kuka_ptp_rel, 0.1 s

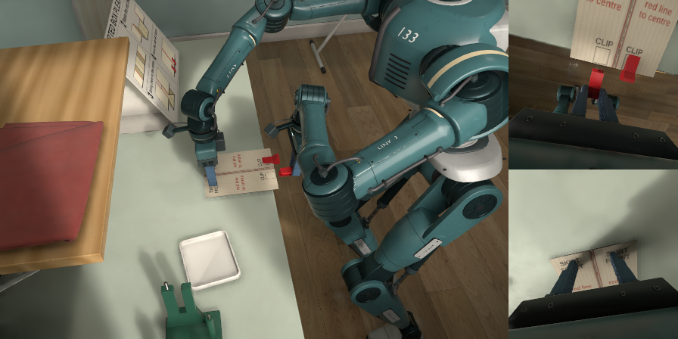R joints 92 -4 -123 51 -63 68 -132, 545 5 16, -5 0 -100, 0 -100 0, 60. L joints 73 23 -95 120 -118 89 -81, 336 30 23, 15 -1 -99, 1 -100 1, 19. Torso joints 359. Base. Camera 505 904 869, -5 -72 -69, -99 12 -4

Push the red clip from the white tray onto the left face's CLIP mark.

R: GRIP(59.7)
L: PTP_REL {A1 -0.09, A2 0.04, A3 -0.11, A4 -0.36, A5 -0.14, A6 -0.26, A7 -0.30}
L: GRIP(0.3)
